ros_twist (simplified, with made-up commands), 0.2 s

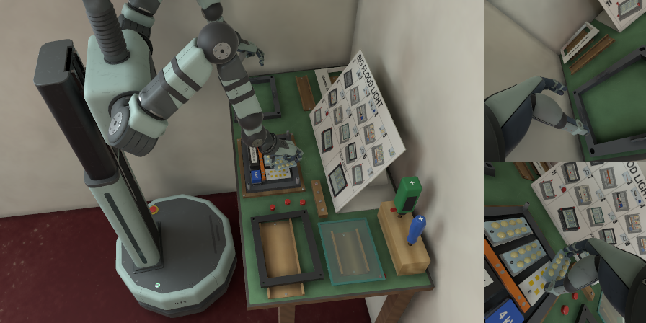R 458 -162 852, -2 1 -100, 99 14 -2, 69, tips 13 1 105, 20 85 106, 5 80 105, -8 34 51. L 443 281 892, 0 0 -100, -98 -18 0, 76, tips 13 5 105, 20 -83 105, 5 -83 106, -8 -34 55. Base. Camera 258 -968 1869, 6 64 -77, 98 -18 -8

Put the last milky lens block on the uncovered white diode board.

right_twist: {linear: {x: -0.061, y: -0.005, z: -0.030}, angular: {x: -0.01, y: 0.03, z: -0.75}}
right_gripper: {position: 0.054}
right_thumb: {thumb_x: -0.004, thumb_y: -0.008, thumb_z: -0.002}
right_index: {index_x: 0.000, index_y: 0.000, index_z: 0.000}
right_middle: {middle_x: 0.000, middle_y: -0.011, middle_z: 0.001}
right_ring: {ring_x: 0.000, ring_y: 0.000, ring_z: 0.000}
left_twist: {linear: {x: 0.000, y: 0.000, z: 0.000}, angular: {x: 0.00, y: 0.00, z: 0.00}}
left_gripper: {position: 0.076}
left_thumb: {thumb_x: 0.000, thumb_y: 0.000, thumb_z: 0.000}
left_index: {index_x: 0.000, index_y: 0.000, index_z: 0.000}
left_middle: {middle_x: 0.000, middle_y: 0.000, middle_z: 0.000}
left_ring: {ring_x: 0.000, ring_y: 0.000, ring_z: 0.000}
cmd_vel: {linear: {x: 0.000, y: 0.000}, angular: {z: 0.00}}
